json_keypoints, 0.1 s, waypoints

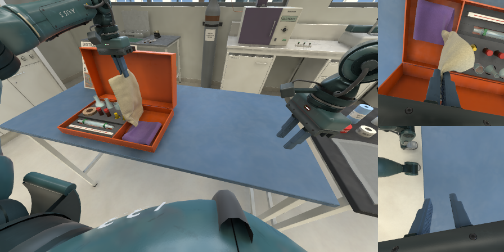R 405 -189 178, -3 14 -99, 97 23 0, 31. L 548 396 250, -1 -6 -100, 2 100 -6, 4. Base. Head 14 44. Camera 109 20 459, 70 17 -69, 24 -97 0
{"right": {"points": [408.2, -205.3, 296.9, 379.9, -194.6, 178.0, 429.5, -182.8, 178.2]}, "left": {"points": [548.5, 403.1, 370.0, 547.8, 408.3, 249.5, 547.3, 384.3, 250.9]}, "base": [0.0, 0.0, 0.000], "head": [0.245, 0.768]}

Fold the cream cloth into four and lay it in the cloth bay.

{"right": {"points": [409.0, -205.4, 296.0, 379.9, -194.5, 177.4, 429.5, -182.8, 177.2]}, "left": {"points": [549.5, 395.0, 364.9, 549.3, 402.7, 244.5, 548.8, 376.9, 245.6]}, "base": [-0.2, 0.0, 0.000], "head": [0.227, 0.769]}
